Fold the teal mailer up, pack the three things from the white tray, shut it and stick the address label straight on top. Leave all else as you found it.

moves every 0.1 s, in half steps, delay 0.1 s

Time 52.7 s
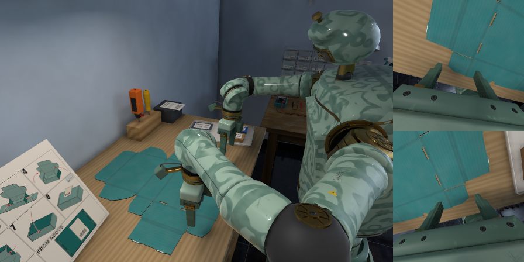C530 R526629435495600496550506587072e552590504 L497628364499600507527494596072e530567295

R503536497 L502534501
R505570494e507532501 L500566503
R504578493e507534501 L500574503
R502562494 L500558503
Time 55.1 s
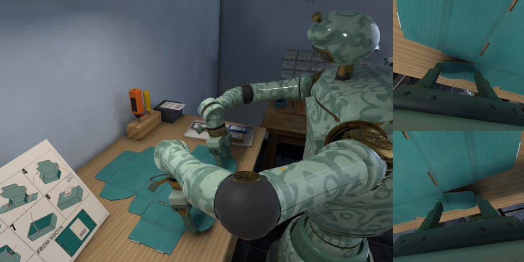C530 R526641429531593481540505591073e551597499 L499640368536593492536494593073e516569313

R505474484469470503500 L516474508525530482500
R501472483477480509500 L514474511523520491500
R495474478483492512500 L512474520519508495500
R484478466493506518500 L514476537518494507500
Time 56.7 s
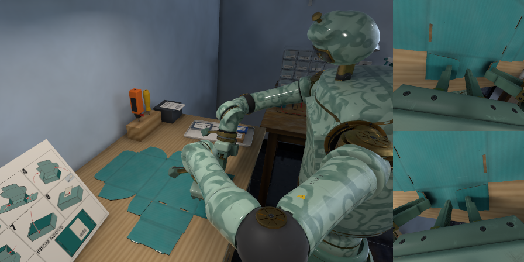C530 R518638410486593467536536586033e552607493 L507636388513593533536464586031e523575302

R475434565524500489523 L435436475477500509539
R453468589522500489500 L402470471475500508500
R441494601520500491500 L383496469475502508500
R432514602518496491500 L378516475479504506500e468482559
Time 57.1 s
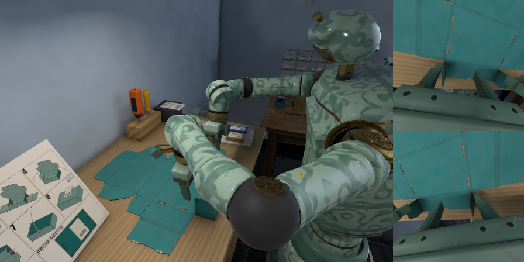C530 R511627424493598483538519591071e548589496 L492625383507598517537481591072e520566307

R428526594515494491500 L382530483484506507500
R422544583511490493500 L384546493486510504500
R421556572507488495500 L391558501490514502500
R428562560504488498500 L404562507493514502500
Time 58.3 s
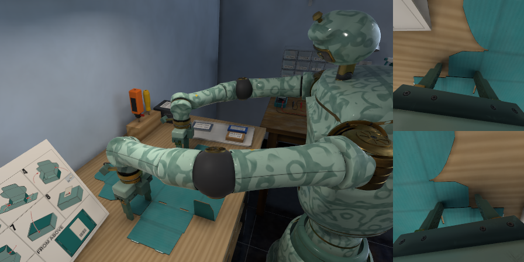C530 R484647451502600493527506596072e546588491 L454645383506600503549494587072e507574338

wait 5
R501502498
R501504498
R500504500
hold
hold
R495502488 L503500513
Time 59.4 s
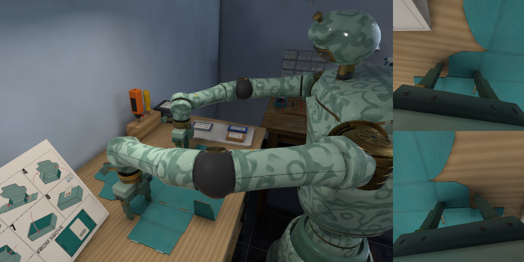C530 R484647451502600494527506596072e546588491 L454645383505600503549494587072e507574338

R491498480 L505498522
R489498478 L505498522
R493498486502500501500 L506498515
R496496492512500502500 L505496509494502508500
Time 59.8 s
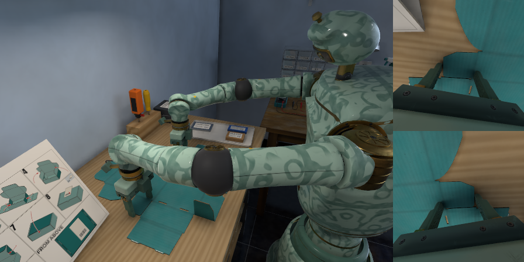C530 R482647449502600494527506596072e545588487 L454645386506600503549495587072e506574340

R499494492522500502500 L505494509486502517500
R500490490524498509500 L505492509488502524500
R499490489522496518500 L507492511497504529500
R498488490512496533500e511508540 L507492511517504530500
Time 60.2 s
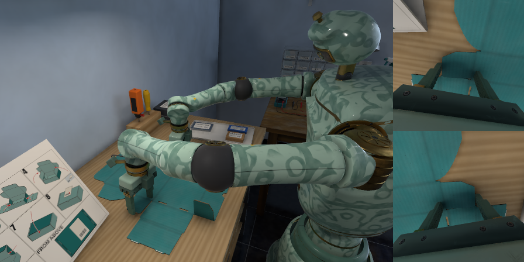C530 R482646448498600509528491596073e544585483 L454644386491599494549509587073e507571337

R496482489499498548500e521514572 L507486514537502530500
R492476488485510553500e528510577 L505480517547490525500
R490474487478522546500e525502561 L502472520549478516500
R489476488473530533500e517502540 L499474520542470506500
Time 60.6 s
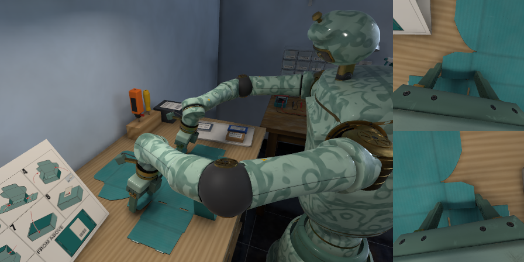C530 R481643448471595511532499595073e547586494 L454641387472595513545501589073e511572323

R488478490475530518500e509498520 L499478517532470495500
R490474484478518511500e504490511 L502476520523482491500
R491474477481504505500e502492504 L508478525517496488500
R487478466482492493500 L515480533507508482500
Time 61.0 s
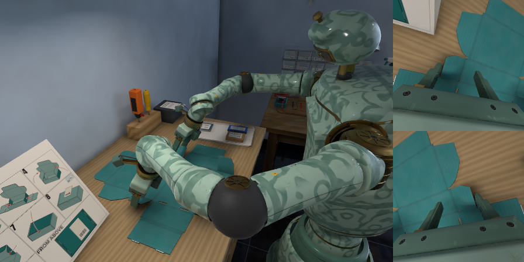C530 R479637446457590503548520585072e549584500 L454635391468590529527479594072e513574317

R485480452483484483486 L523480545499516476486
R483492442482476478500 L527492553496522471500
R482504444478474477472 L528504554497524469482
R482516449472480480500 L523516547504520467500
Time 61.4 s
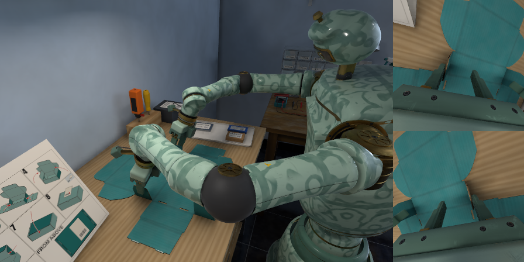C530 R475634436470595486540525588044e546584490 L458632400489595531534474590044e509573328

R485526459470488486489 L518526541509514466489
R488538470473492488500 L514538530512508473500
R491544480479494494500 L512544523510506482500
R495534488488496498500 L507534514505502491500
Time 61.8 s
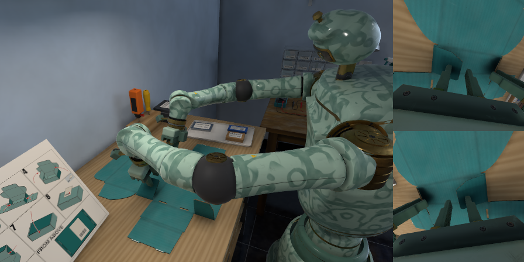C530 R473640428482593468536537586031e544589484 L462637407511593536536463585031e507578337

R499510494498500499500
R505456504511500496500 L500488500496500502500
R515408510521500494503 L498462496490500502500
R546400510530502498500 L496440492489500504500
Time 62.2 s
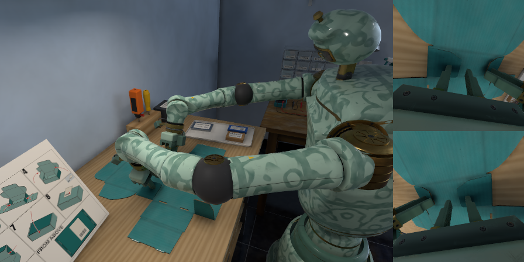C530 R472641427486593465536537585031e544589481 L462641409515592536536461585031e506580339

R583428503535504505500 L499436492488500505500
R612464499538506510500 L496444486485500506500
R629486497538506513500 L490452481482500506503
R638496492537504515500e509462523 L480468471477500507500
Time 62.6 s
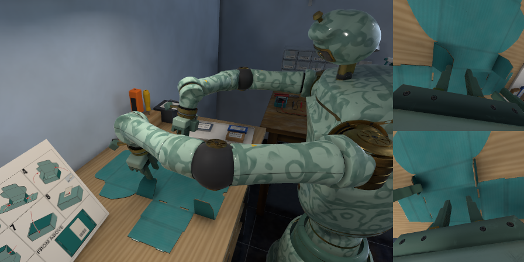C530 R490625428480598491537516591034e546573491 L461627406512596526537472588032e506569341

R641500486533504514500 L475480461471502507500
R636508472524504509500 L470492455465502508500
R626514463513502503500 L468498453465500508500
R581512473 L478498469478500505500
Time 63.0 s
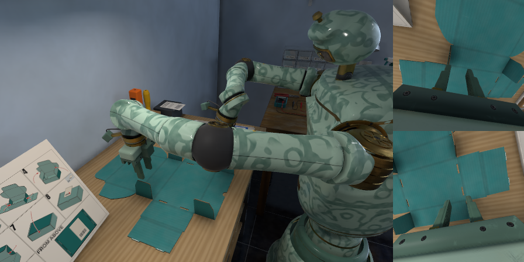C530 R518626424471595511539501592034e545568489 L456624398507600505539493592034e507564349

R532504490
L498500499
R503500500 L500500500499500502500
hold
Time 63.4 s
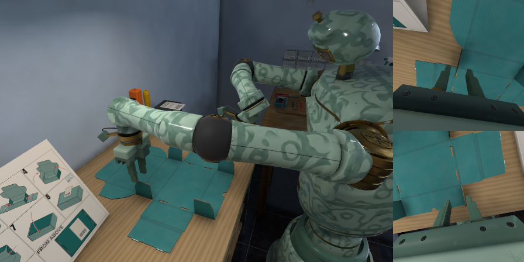C530 R525627422472595512539500592034e545568487 L453624396505600498539499592034e507564351

hold
hold
hold
R505520509500500500497 L502522501500500500497
R508544519500500500497 L500548503
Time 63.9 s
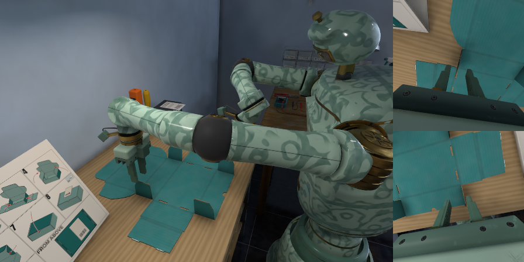C530 R525627421472595512539500592034e545568487 L453624396505600498539500592034e507563351

R504562514 L502564504
R500562503 L502562507
R501544496502500501500 L505544504
R501520496502500501469 L503520503500500500469
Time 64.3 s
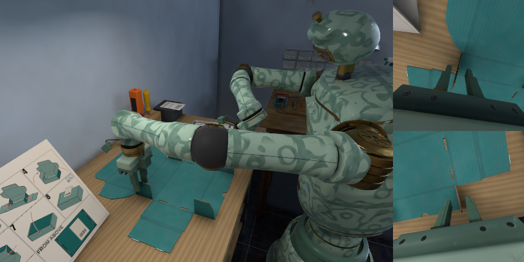C530 R526638424472595512539500592031e545575489 L454636397505600498539500592031e506570351

L502504501
hold
hold
R500500500498500499500 L503500500502500501500
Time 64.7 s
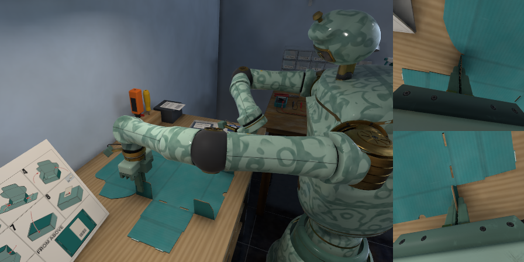C530 R526641423472595512539499592002e545576488 L454639397505600498539500592002e506572352

R496498502492500488500 L504500498505500512500
R493494502487500474500 L507498498511500524500
R489492504483500460500 L511494496516500537500
R485492506480500452500 L515494494520500542500
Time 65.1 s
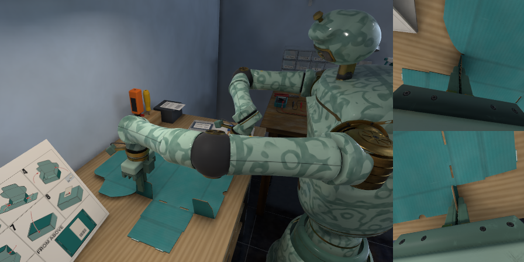C530 R525640423480598508539500592002e545578491 L454638396495600501539501592002e506570345

R482492509478500448500 L518494494522502546500
R482494509478502448500 L521496494522502546500
R481496508476502450500 L521498494522502546500e526510423
R481498508480500452500 L522500495520502542500
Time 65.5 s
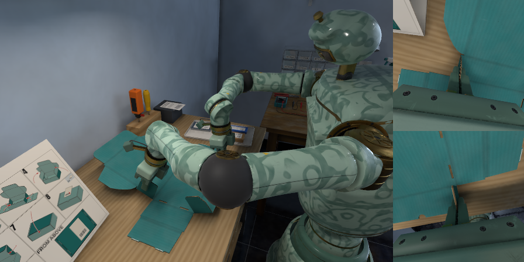C530 R522637425517598494538500592002e546581493 L457635395461591515538501592002e511569324

R484502507483500460500 L521502496516504531500
R488504505487502471500 L517506498512504520500
R493504502493502486500 L513506500505504509500
R497506500497500497532 L509508502502502501500
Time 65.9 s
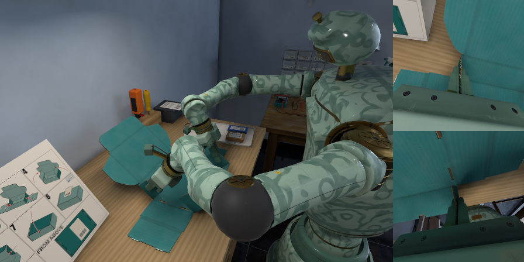C530 R519636426545588482539499592002e545583489 L460633394438575525538501592002e515573314

hold
hold
hold
R495500503
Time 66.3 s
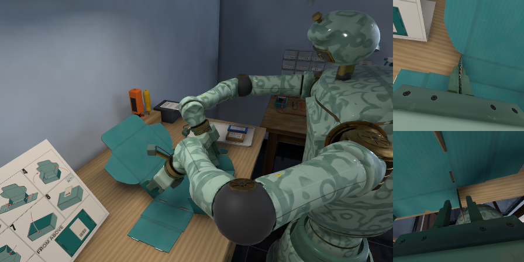C530 R519637426546587481539500592034e545584488 L460633394437574526539501592002e515573313

R467500515505500512500
R438502529511500524500
R422502535513500529500
R420504535514500530500
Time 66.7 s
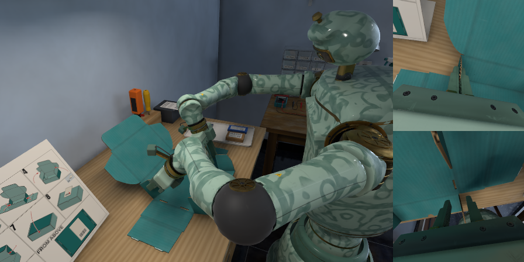C530 R512637429538591484539500592034e544581487 L460633394438574526539501592002e515573313

R418504534513500531500
R418504534513500531500
R418502537513500531500
R424502533513500531500
